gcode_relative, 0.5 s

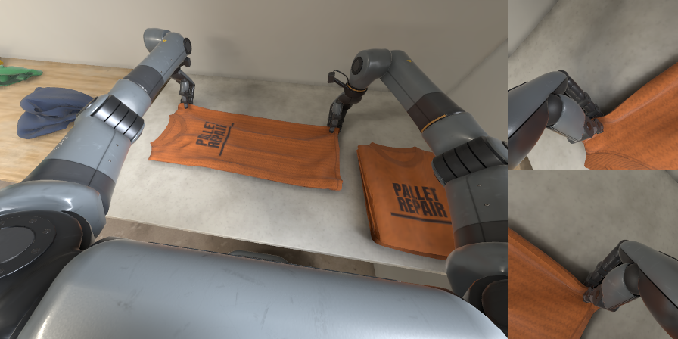R 630 -215 27, -57 7 -82, 82 -8 -57, 0, tips 16 36 124, 24 52 125, 6 52 125, -13 48 121. L 689 371 28, -49 4 -87, -87 9 49, 0, tips 16 -35 124, 24 -51 125, 6 -52 126, -13 -48 121. Base. Head 8 58. Camera 119 10 489, 53 7 -85, 14 -99 0

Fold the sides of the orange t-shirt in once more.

T1 G91 G1 X2.0 Y-0.4 Z1.7 A0.1 B-0.5 C0.0 S49.9
T1 M100 (thumb) -4.9 -62.9 19.5
T1 M100 (index) 4.4 51.8 10.7
T1 M100 (middle) 0.0 36.9 5.4
T1 M100 (ring) -2.0 27.4 0.4
T2 G91 G1 X1.9 Y0.4 Z2.3 A0.2 B-1.0 C0.0 S50.7
T2 M100 (thumb) -4.9 61.4 19.4
T2 M100 (index) 4.3 -52.5 11.3
T2 M100 (middle) 0.0 -39.1 5.5
T2 M100 (ring) -2.6 -26.8 -0.2
